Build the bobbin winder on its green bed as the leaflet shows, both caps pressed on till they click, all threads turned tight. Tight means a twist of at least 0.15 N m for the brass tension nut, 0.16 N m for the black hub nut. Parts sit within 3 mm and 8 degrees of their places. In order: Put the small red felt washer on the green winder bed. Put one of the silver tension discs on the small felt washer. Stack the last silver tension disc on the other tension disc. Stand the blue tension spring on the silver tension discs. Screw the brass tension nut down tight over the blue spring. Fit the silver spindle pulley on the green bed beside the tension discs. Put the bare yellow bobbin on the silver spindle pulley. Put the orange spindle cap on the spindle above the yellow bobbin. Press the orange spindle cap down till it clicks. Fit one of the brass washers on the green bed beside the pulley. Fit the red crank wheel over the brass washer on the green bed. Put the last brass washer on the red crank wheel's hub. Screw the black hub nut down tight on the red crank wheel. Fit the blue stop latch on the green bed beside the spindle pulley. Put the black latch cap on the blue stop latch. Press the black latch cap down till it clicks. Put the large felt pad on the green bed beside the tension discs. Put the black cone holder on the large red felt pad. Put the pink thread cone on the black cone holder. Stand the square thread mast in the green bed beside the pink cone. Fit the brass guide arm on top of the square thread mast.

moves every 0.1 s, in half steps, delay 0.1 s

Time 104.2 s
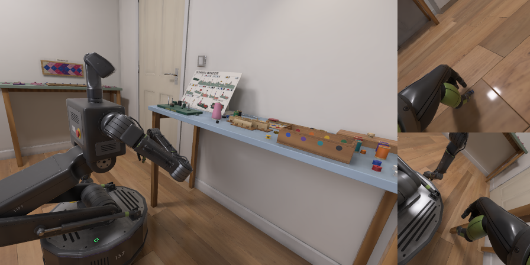C516 R420625510500600500427500569012t515528624i515567625m506544574r490540566l479539559e487600441 L292737526493599512585500552009t515470624i516437625m506457574r490460566l478461560e311617542

L500506500
L500504500
L500502500
hold
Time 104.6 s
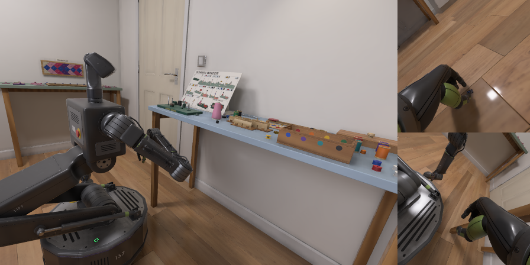C516 R420625509500600500427500569012t515528624i515567625m506544574r490540566l479539559e487600441 L292739526493599512585499552011t515472624i515436625m506457574r490459566l478461560e312618540

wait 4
L501498502
hold
hold
hold
L500500503
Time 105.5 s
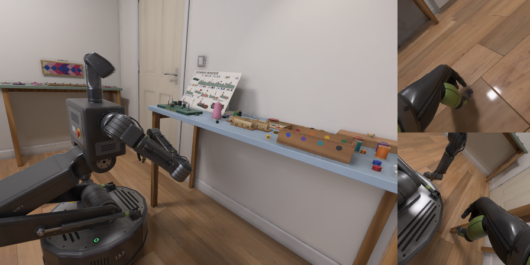C516 R420625509500600500427500569012t515528624i515567625m506544574r490540566l479539559e487600441 L292739526493599512585499552011t515472624i515436625m506457574r490459566l478461560e312619540

L501504502
L503508500
L501508502
L501508502
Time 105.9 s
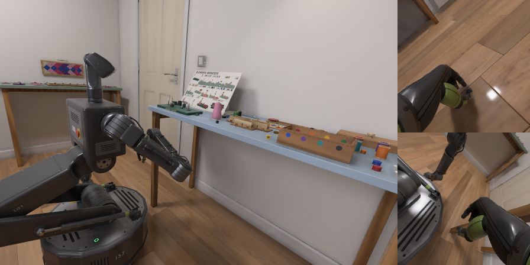C516 R420625509500600500427500569012t515528624i515567625m506544574r490540566l479539559e487600441 L292740527493599512585499552011t515472624i515436625m506457574r490459566l478461560e313619539

L500508500
L500506500
L500506500
L500506500
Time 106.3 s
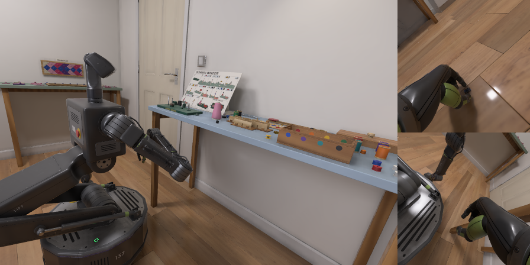C516 R420625509500600500427500569012t515528624i515567625m506544574r490540566l479539559e487600441 L292742527493599512585499552011t515472624i515436625m506457574r490459566l478461560e315621537

L500504500
L500504500
hold
L500502500
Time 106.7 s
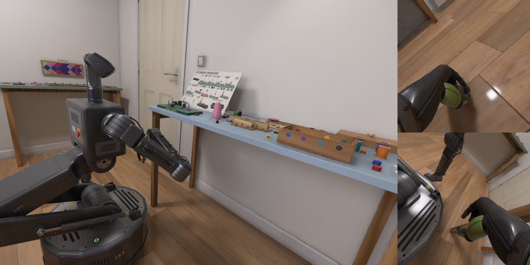C516 R420625509500600500427500569012t515528624i515567625m506544574r490540566l479539559e487600441 L292744527493599512585499552011t515472624i515436625m506457574r490459566l478461560e317623535

L500502500
L500504500
L500504500
L500498500i499498500
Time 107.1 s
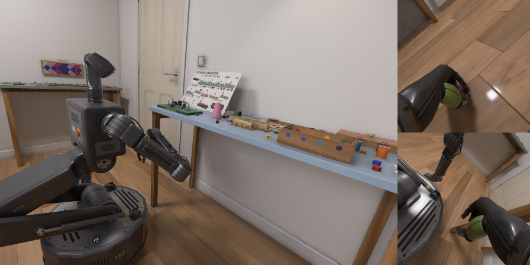C516 R420625509500600500427500569012t515528624i515567625m506544574r490540566l479539559e487600441 L292744527493599512585500552011t515472624i515436625m506457574r490459566l478461560e318623534

hold
hold
hold
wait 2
L503498498
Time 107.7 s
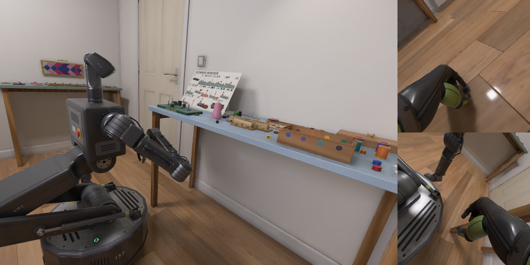C516 R420625509500600500427500569012t515528624i515567625m506544574r490540566l479539559e487600441 L292744527493599512585499552011t515472624i515435625m507456574r490459566l478461560e317623535

L504498495
hold
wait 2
Lt500496500i500504500
hold
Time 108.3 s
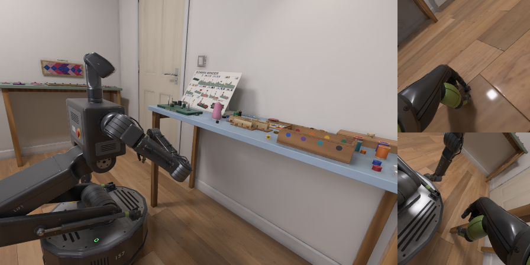C516 R420625509500600500427500569012t515528624i515567625m506544574r490540566l479539559e487600441 L293744526493599512585499552011t515472624i515435625m507456574r490459566l478461560e317623535

Lt500496500i500505500
L500498500t500497500i500505500
Lt500497500i500504500
Lt500497500i501505500
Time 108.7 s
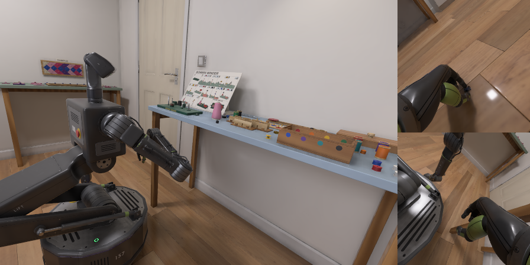C516 R420625509500600500427500569012t515528624i515567625m506544574r490540566l479539559e487600441 L293744526493599512585499552005t515467624i515439625m507457574r490459566l478461560e317623535

Lt500496500i500502500
Lt501498499i501504498
Lt500494498i501507497m500500497r500500497l501500497
L500500500
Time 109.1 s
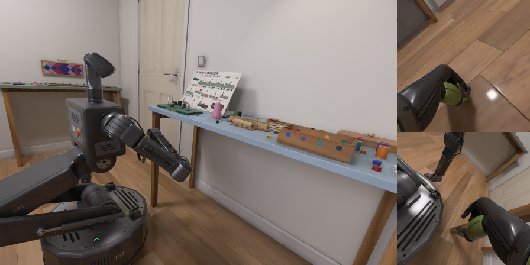C516 R420625509500600500427500569012t515528624i515567625m506544574r490540566l479539559e487600441 L293744526493599512585499552001t515466624i516442626m506457574r490459566l478461560e317623535

Lt501493498m500500497r500500497
Lm500500497r500500497l501499498
L500500500m500500497l501499498
Lm500500497r500500497l500500498
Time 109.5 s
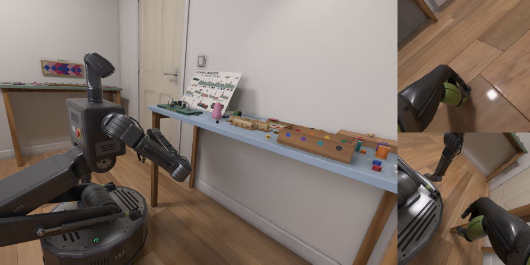C516 R420625509500600500427500569012t515528624i515567625m506544574r490540566l479539559e487600441 L293744526493599512585499552001t515465624i516443625m507456570r490459562l479461556e317623534

Lm500500497r500500497l500500498
hold
Lm500500497r500499498l500499498
hold
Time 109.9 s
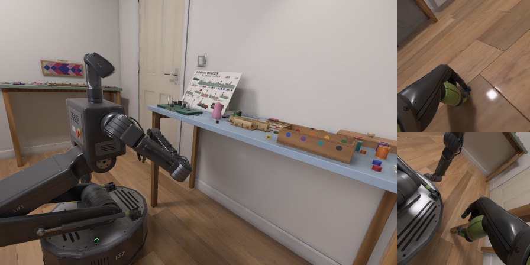C516 R420625509500600500427500569012t515528624i515567625m506544574r490540566l479539559e487600441 L293744526493599512585499552001t515465624i516443625m507456567r490460559l479460553e317623534

L500498500
hold
hold
hold
L500496500
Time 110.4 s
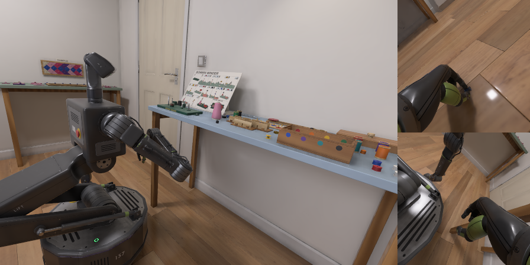C516 R420625509500600500427500569012t515528624i515567625m506544574r490540566l479539559e487600441 L293744526493599512585499552001t515465624i516443625m507456565r490459558l478459552e317623534

L500494500
L500490500
L500484500
L500480503
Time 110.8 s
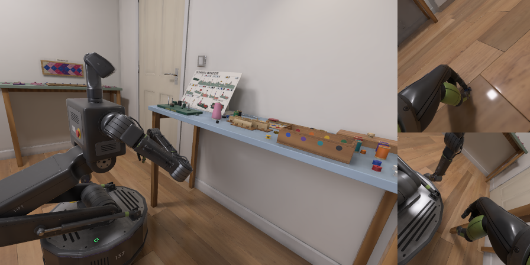C516 R420625509500600500427500569012t515528624i515567625m506544574r490540566l479539559e487600441 L293743526493599512585499552000t515465624i516443625m507456565r490459558l478459552e316622536

L501476502
L502468499
L500464500
L498462501
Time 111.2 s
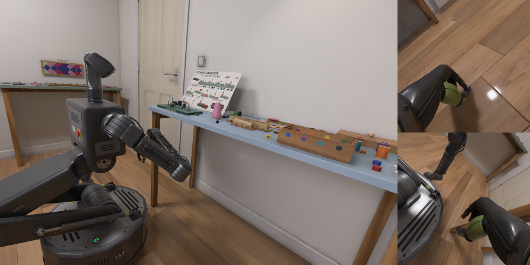C516 R420625509500600500427500569012t515528624i515567625m506544574r490540566l479539559e487600441 L293739526493599512585499552000t515465624i516443625m507456565r490459558l478459552e312618541

L500464500
L500470500
L500478500
L500488500
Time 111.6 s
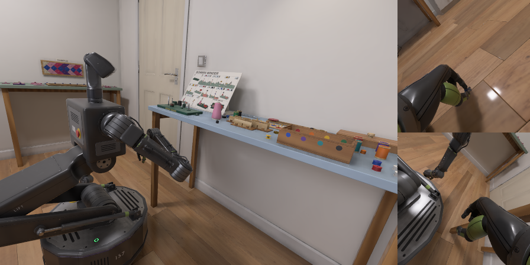C516 R420625510500600500427500569012t515528624i515567625m506544574r490540566l479539559e487600441 L292731526493599512585499552000t515465624i516443625m507456565r490459558l478459552e307612546

hold
hold
hold
R502496499 L502494499
R502490499e500490500 L502488499e503492500
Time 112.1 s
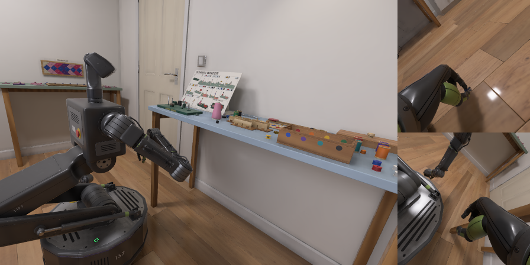C516 R420625509500600500427500569012t515528624i515567625m506544574r490540566l479539559e487600441 L292729526493599512585499552000t515465624i516443625m507456565r490459558l478459552e306611547

R501484502e500482500 L500482500e503484498
R501478502e500478500 L500478500e503478498
R502472499e500474500 L500472500e502474499
R502464499e500466500 L501464502e500466500
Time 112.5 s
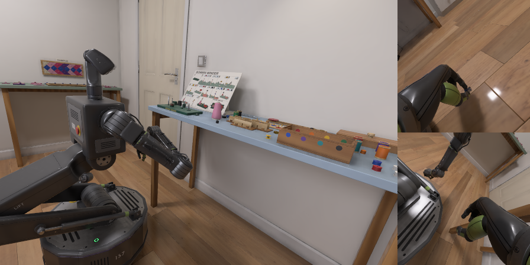C516 R420621509500600500427500569012t515528624i515567625m506544574r490540566l479539559e487597441 L292725526493599512585500552000t515465624i516443625m507456565r490459558l478459552e306608547

R503460500e500460500 L500456500e500460500
R501454502e501456502 L500452500e498456501
R501448502e501454504 L500448500e495452504
R500448500e502454503 L500448500e495452504
